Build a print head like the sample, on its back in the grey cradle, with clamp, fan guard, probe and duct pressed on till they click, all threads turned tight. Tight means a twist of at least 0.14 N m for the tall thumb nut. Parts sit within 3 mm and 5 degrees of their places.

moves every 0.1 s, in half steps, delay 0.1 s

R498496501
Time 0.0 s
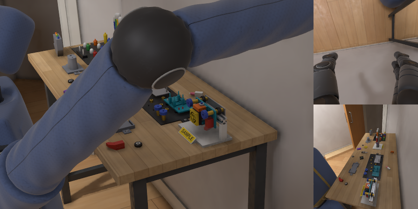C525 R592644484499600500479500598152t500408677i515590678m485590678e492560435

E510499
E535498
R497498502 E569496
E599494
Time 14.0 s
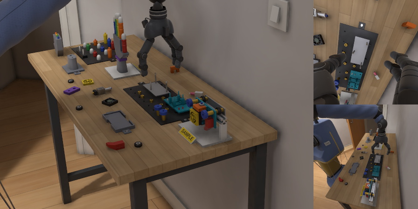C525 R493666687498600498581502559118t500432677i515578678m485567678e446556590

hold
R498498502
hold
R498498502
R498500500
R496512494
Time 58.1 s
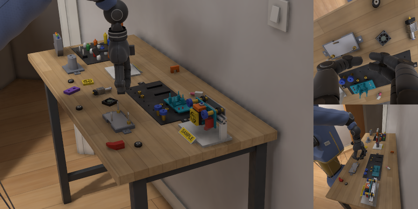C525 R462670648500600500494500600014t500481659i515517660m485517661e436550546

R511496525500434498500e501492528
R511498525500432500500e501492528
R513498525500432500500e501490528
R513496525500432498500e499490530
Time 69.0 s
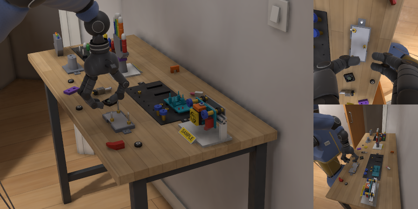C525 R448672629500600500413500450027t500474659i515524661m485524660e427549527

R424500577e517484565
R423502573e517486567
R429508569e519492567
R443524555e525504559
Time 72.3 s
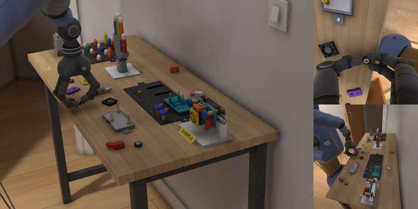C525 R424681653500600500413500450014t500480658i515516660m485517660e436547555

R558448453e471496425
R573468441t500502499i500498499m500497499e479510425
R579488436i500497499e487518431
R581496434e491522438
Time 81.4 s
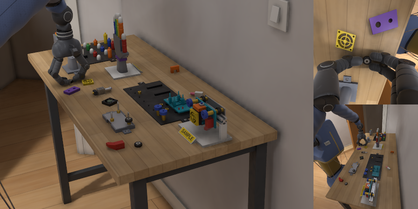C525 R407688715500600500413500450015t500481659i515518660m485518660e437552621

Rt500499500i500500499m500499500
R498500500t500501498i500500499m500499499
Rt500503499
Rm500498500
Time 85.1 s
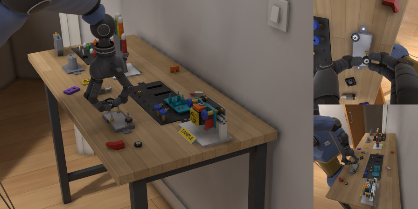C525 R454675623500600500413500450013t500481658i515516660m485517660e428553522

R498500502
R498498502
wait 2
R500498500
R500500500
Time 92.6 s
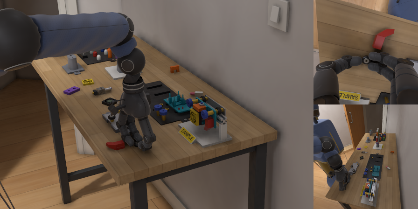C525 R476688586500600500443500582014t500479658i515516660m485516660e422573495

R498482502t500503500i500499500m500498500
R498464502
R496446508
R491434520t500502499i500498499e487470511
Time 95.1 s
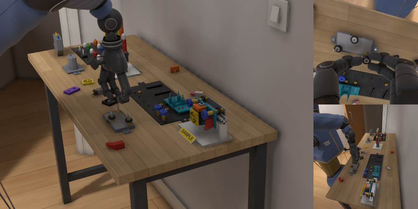C525 R459674636500600500443500582013t500481658i515517660m485516660e436555534

R498504502
R498506502
R498506502
R498506500
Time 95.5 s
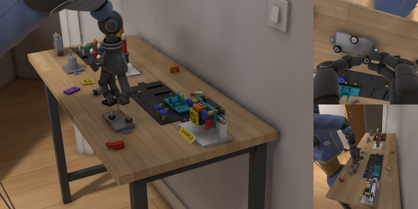C525 R459675637500600500443500582013t500481658i515517660m485516660e436556534

R498510500
R498516502
R498518502
R498518500
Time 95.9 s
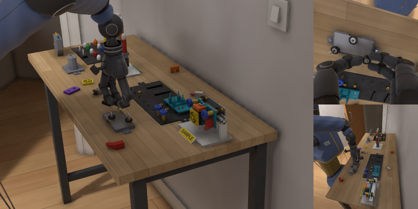C525 R459679637500600500443500582013t500481658i515517660m485516660e438558535

R496518500
R496516500
R498508500
R498502500
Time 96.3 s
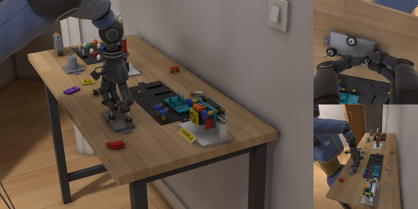C525 R459682636500600500443500582013t500481658i515517660m485516660e439560535

hold
hold
Rt500501500i500499500
Rm500499500
Rt500499500i500501500m500501500
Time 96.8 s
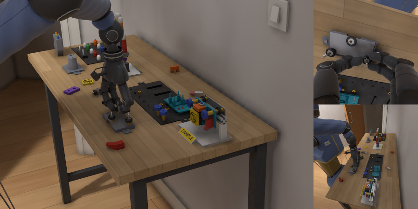C525 R459683636500600500443500582013t500480659i515517660m485516661e440560535

Rt500498500i500502500m500502500
Rt500496500i500504500m500504500
Rt500495500i500505500m500505500
Ri500505500m500507500
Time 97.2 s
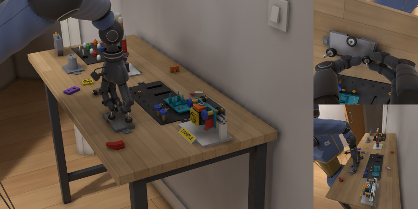C525 R459683636500600500443500582019t500477659i515520660m485519661e440560535

Rm500504500
hold
Ri500501500m500500499
R498494502
R498484502e492492498
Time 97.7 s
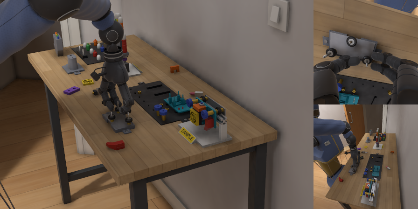C525 R459683636500600500443500582026t500474659i515524660m485524660e440560535

R498470502e486484495
R498454502e482480493
R496448502e482480491
R498466502e490488494
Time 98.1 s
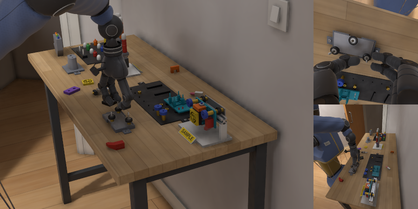C525 R458676636500600500443500582027t500474659i515524660m485524660e436556534

hold
R500498502
hold
Rt500496500i500504500m500504500
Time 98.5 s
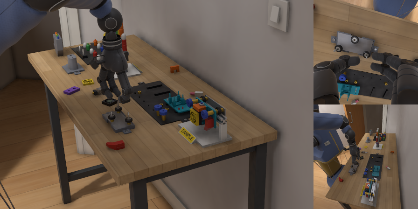C525 R459673636500600500443500582027t500474659i515524660m485524660e435555534

R498490502t500489501i500512502m500513503
R502486502t500486509i500520515m500520516
R508484504t500475518i500523517m500523517
R514486505t500475515i500525512m500525512
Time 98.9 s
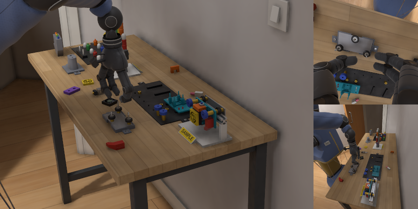C525 R459672636500600500443500582048t500465662i515536666m485536666e435554534

R520490507500502500500t500474507i500525504m500524504
R526496507500504500500t500477502i500522501m500522501
R530498507500504500500t500485499
R532498507
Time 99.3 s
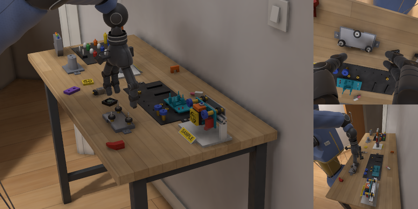C525 R464670638500600500444500583113t500431677i515567678m485567678e436554535

R534496510500504498500e507502514
R538496510500506498500e507500518
R540496510
R542498510500504500500
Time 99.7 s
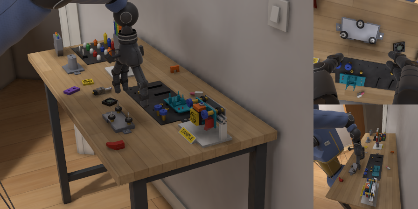C525 R473670640500600500447500585126t500425676i515573678m485574678e438555540

R541498512500506500500
R541498512500506498500
R540498510500504498500
R540496510500504498500e509502524
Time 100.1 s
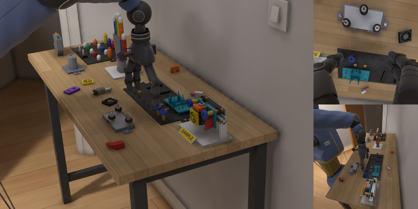C525 R482670642500600500451500587126t500425676i515573678m485574678e441556544

R542496512500504498500
R541496512500504498500
R542498510500506498500
R540498510
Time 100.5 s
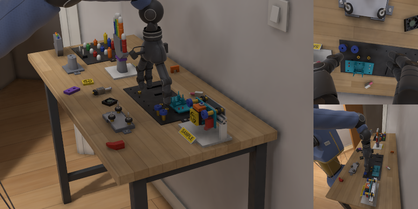C525 R491670644500600500453500588126t500425676i515573678m485574678e442557548

R536498510500504500500
R534496510500504500500
R532496509498504498500e507502524
R528496507498504498500e507502524
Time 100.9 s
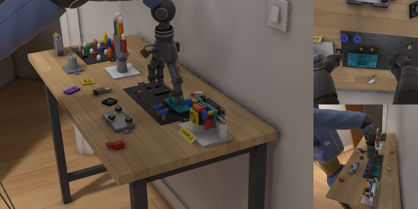C525 R500670646499600500456500590126t500425676i515573678m485574678e445558554

R524498507e507506516
R520502505e509510512
R516506505e510510510
R512508505500502498500
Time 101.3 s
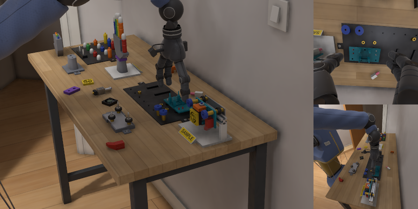C525 R506671647500600500458500591126t500425676i515573678m485574678e446559557

R504510504
R500508502
R498502502
R498498502
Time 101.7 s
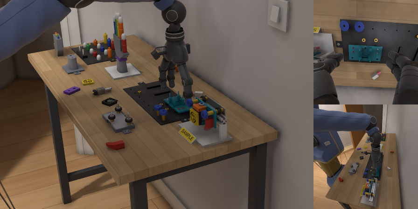C525 R507673647500600500458500591126t500425676i515573678m485574678e447560558

hold
hold
R498518500
R498536498
R500540500
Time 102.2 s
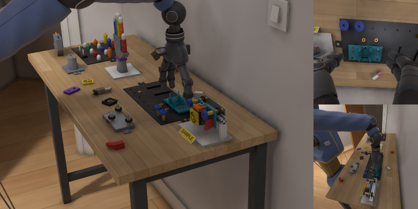C525 R507676647500600500458501591126t500425676i515573678m485574678e448562557

R498530502
R498514502
R498502500
hold
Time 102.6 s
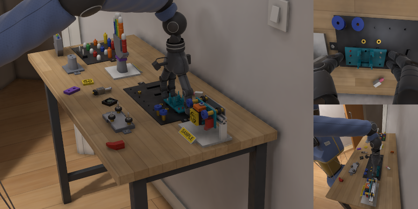C525 R507682647500600500458501591126t500425676i515573678m485574678e450565557

hold
R498498502
hold
Rt500506500i500496500m500496500
Rt500507500i500495500
Rt500505500i500495500m500496500
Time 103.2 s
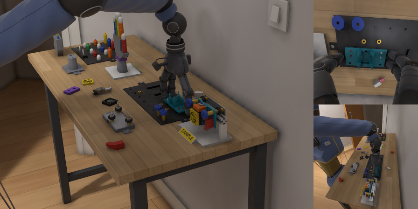C525 R507682647500600500458500591121t500428676i515572678m485572678e450565557

Ri500495500m500495500
Rt500501500i500495500
Rt500502500i500495500m500495500
Rt500498500i500501500m500495500
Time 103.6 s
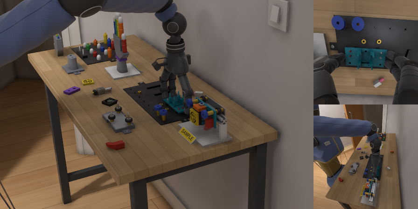C525 R507682647500600500458500591113t500430676i515567678m485567678e450565557

Rt500500501i500499500m500499500
Rt500505501i500496501m500498501
Rt500508501i500494501m500497501
hold
Rt500507500m500495500
Ri500495500
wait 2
R496484504
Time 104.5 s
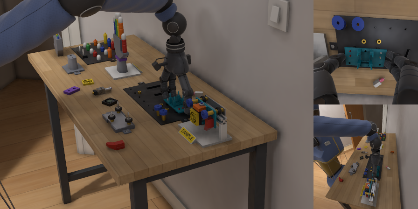C525 R507682647500600500458501591111t500431676i515565678m485565678e450565557

R494472508e494486508
R489466524e493484520
R480470545e498488534
R471484565e506496548
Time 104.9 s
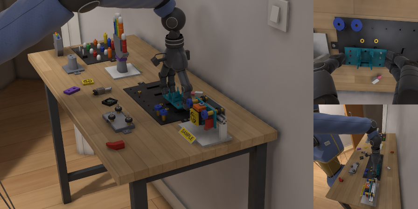C525 R506677650501600500458500591111t500431676i515565678m485565678e448561561

R466492579498500500500e509500558
R462498584e509504564
R460498588e507504566
R462498582e507504564
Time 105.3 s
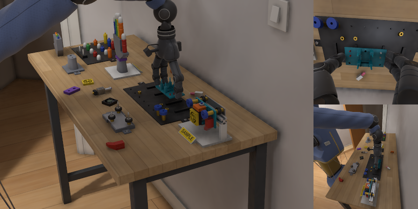C525 R499676667500600499458501591111t500431676i515565678m485565678e449561575

R467500573500500498500
R473512555
R482524535
R491524518
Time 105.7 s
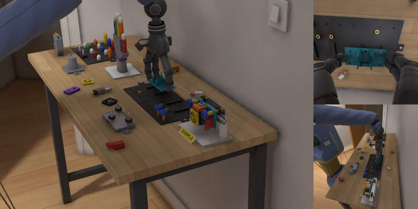C525 R493677680501600498459502591111t500431676i515565678m485565678e450561583

R496516508
R498508502
hold
hold
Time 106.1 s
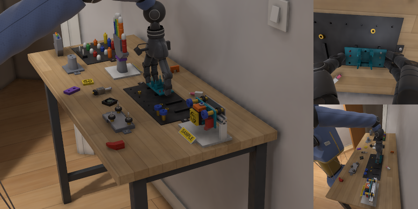C525 R492681683501600498459502591111t500431676i515565678m485565678e452564585

R498498502
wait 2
Rt500505501i500496500m500497500
Rt500502500i500499500m500499500
Rt500499500i500501500m500501500
Rt500498500i500502500m500502500
Rt500497500i500503500m500503500
Rt500496500i500505500m500505500
Rt500495500i500507500m500507500
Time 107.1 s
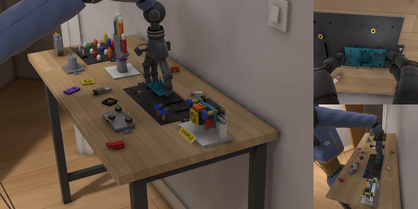C525 R492682683501600499458502591117t500428676i515568678m485568678e452564585

Rm500505500
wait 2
Rt500501500
hold
R498496502
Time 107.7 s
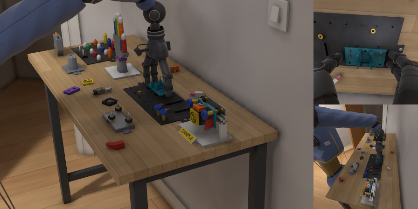C525 R492682683501600499458502591126t500424676i515574678m485573678e452564585

R498486502
R498474500
R498458500
R496452502e484476507
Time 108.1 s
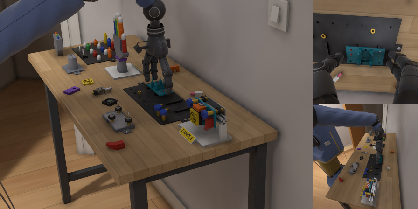C525 R492677683501600499458502591126t500425676i515574678m485573678e450562584

R496468502
R498488502
hold
hold
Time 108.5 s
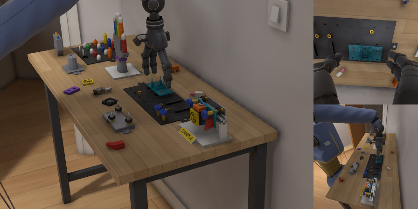C525 R492673683501600499458502591126t500425676i515574678m485573678e448559585

R494498500t500504500i500496500m500496500
R490498500498496500500t500512500i500488500m500488500
R488496497500494500500i500488500
R486496497500494500500t500508500i500488500m500488500
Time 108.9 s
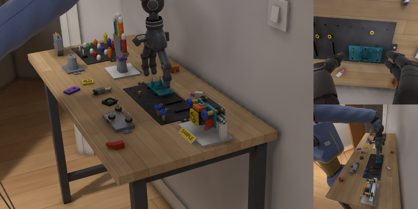C525 R491673682501600498456502590107t500435676i515564678m485564678e448559584

R484498497500492500500t500505500i500488500m500488500
R484500499500490500500t500504500i500488500m500488500
R484498497500490500500t500506500i500488498m500488498
R484498495500490500500t500508500i500488492m500488492
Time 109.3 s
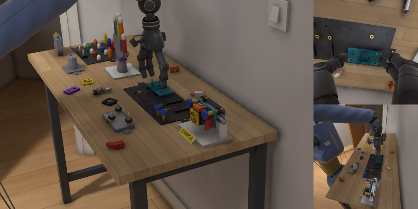C525 R488673681501600499450502587087t500440676i515550678m485550678e448558582

R482498497500490502500t500509500i500488487m500488487
R484498497500490502500t500509500i500488485m500488485
R484498497500490500500t500512492i500489490m500489490
R482498497500490500500t500512487i500489495m500490495
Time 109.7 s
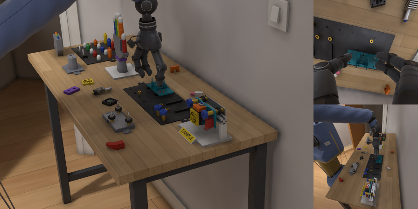C525 R485673680501600499444501583057t500453675i515533661m485533662e447557581

R482496497500490500500t500512484i500491499m500491499
R484496497500490500500t500510489i500488499m500487499
R484498497500490500500t500508495i500495500m500495500
R484498497500490500500t500506499i500495500m500495500
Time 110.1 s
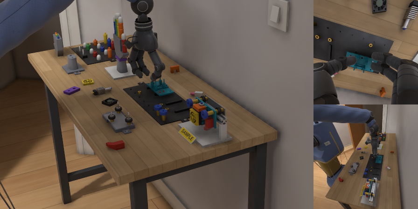C525 R481673679501600499438501578030t500468658i515521660m485521660e447556579

R484498497500490500500t500505500i500496500m500497500
R484498497500490500500t500505500i500497500
R484500497500492502500t500507500e498496496
R484500497500492502500t500506500
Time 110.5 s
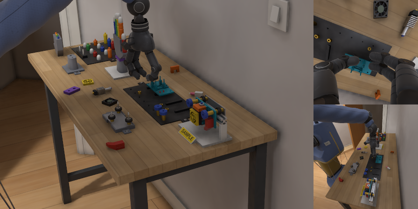C525 R479673679501600499433501574022t500473659i515518660m485518660e446556578

R484502497500490500500t500505500
R484506497500490500500t500500499
R484506497500490500500t500502499i500497499m500497499
R486506499500490500500t500503500i500499500m500499500
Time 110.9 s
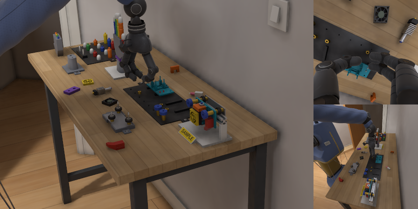C525 R475674678500600500427501569017t500478658i515518660m485518660e446555577

R488508499500492500500t500504499i500497499m500497499
R488510497500494500500t500502500i500501500m500501500
R490512498t500500501
R492510500
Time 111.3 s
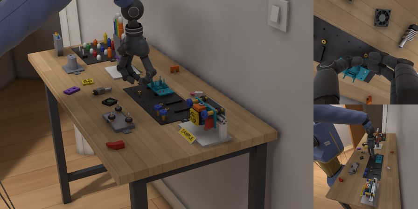C525 R473677677500600500424500565012t500481658i515516660m485516660e446555576

R494510502
R494508502
R496508502
R498506500
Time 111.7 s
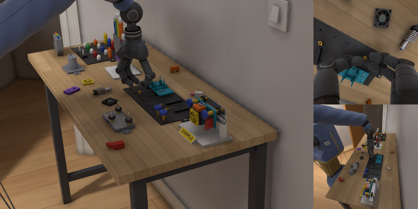C525 R472680677500600500424500565014t500481659i515517660m485517660e447557575

R498506500
R496504502
hold
hold
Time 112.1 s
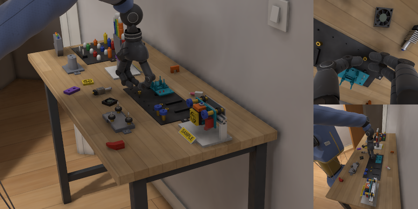C525 R472681677500600500424500565014t500481659i515517660m485517660e448558576

hold
R500512500
R500526498
R500528500
R498518500e506510504
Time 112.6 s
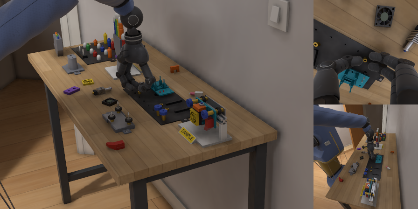C525 R472684677500600500424500565014t500481659i515517660m485517660e449560576

R498508502
R498502502
hold
hold
